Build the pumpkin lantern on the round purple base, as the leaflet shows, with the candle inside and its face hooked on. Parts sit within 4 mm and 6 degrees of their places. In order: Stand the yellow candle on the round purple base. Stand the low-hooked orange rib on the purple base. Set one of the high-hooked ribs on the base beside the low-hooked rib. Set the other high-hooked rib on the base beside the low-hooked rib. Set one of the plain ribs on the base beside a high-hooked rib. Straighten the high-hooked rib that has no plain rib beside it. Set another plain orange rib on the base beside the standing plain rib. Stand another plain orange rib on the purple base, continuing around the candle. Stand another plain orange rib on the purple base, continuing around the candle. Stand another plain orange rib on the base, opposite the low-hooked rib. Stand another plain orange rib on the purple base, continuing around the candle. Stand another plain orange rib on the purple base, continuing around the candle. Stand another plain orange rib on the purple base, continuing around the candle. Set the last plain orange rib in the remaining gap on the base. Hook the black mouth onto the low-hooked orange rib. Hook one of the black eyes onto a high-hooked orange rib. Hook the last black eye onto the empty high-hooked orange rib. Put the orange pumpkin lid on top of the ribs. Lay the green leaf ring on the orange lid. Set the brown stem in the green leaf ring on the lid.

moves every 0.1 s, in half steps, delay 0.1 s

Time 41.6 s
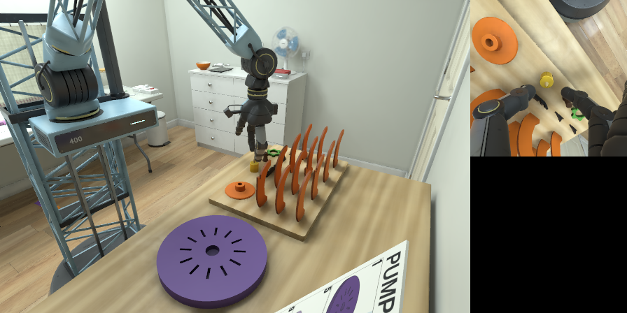C527 R517593449499600503480497598045t500465676i530625657m500533678r470625657e437446421

hold
R498514498
R498528496
R498544496
R500548498
R498546500
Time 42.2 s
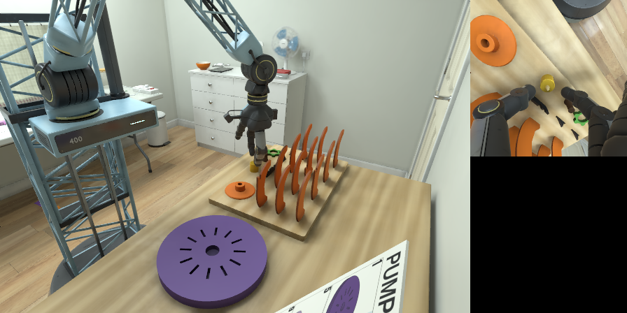C527 R517600448499600503480497598045t500465676i530625657m500533678r470625657e441449420

R498536500500500498500
R498518500
hold
hold
Rt500501500m500498500
Rt500505500m500495500
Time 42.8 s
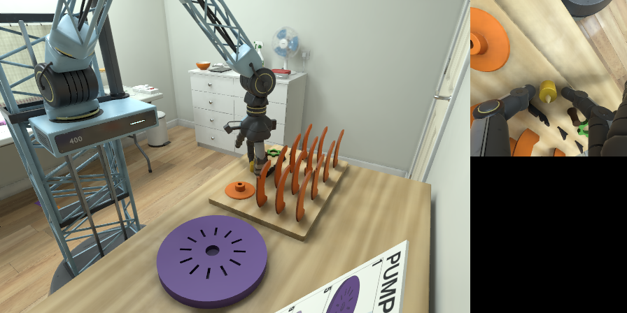C527 R517606448500600503480497598044t500465676i530625657m500532678r470625657e444451420

Rm500495500
Rt500505500m500495500
Rt500505500m500495500
Rt500505500m500495500
Rt500504500m500495500
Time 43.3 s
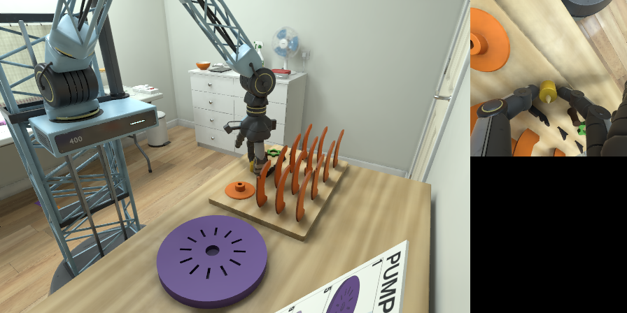C527 R517606448500600503480497598030t500472676i530625657m500525678r470625657e444451420

Rt500504500m500495500
Rt500501500m500497499
Rt500505498i500496504m500491496r500496504
Rt500510497i500493506m500485494r500493506
Rt500512496i500493506m500483494r500493506
Ri500492506r500492506
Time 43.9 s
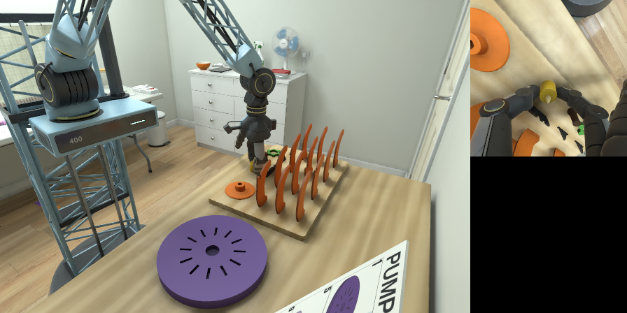C527 R517606448500600503480497598025t500474676i530620661m500522677r470620661e444451420

R500490500i500492506r500492506
R500476500i500492506r500492506
R500458498i500492505r500492505
R498446494i500492505r500492505
R493434480i500493504r500493504
